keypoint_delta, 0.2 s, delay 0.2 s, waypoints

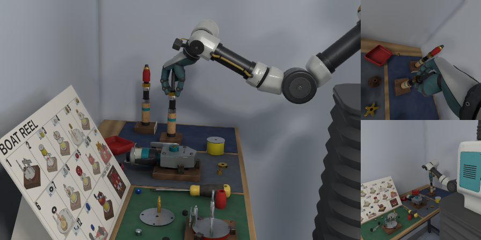R -8 358 1405, -1 100 -1, -75 0 67, 20, tips 15 30 124, 24 65 125, 6 64 125, -10 40 59, -21 39 54. Base. Camera 1334, 1 31 95, 100 -4 0

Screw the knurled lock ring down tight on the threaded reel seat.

R499500500473500501530500500t501511497i499495498m500494498r500501498l500501497 B500500500
